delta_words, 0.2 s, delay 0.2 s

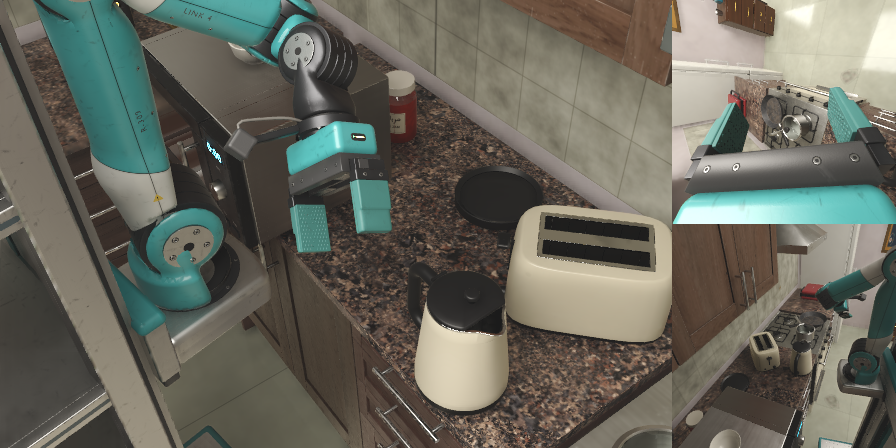R -36 548 562, 9 60 -80, -64 65 42, 94. Camera 1014, -5 69 72, 100 8 0

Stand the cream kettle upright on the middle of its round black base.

R right 9 down 33 away 61 tipaway 8 cw 10 tipright 13
